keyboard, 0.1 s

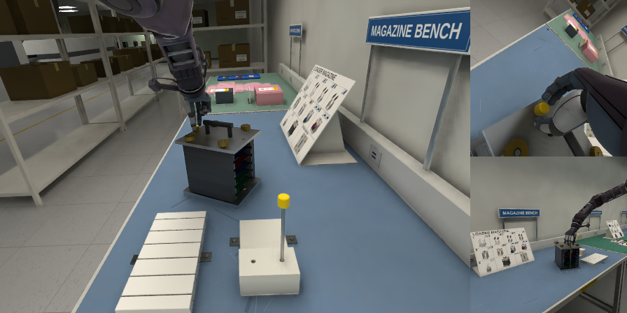R -121 227 694, -1 100 3, 1 -3 100, 28, tips 13 19 104, 19 60 105, 5 60 105, -8 34 55, -18 33 50. Base. Camera 415, -2 43 90, 100 6 0

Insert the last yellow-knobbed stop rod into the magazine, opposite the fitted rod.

> r11 index 1 0 0
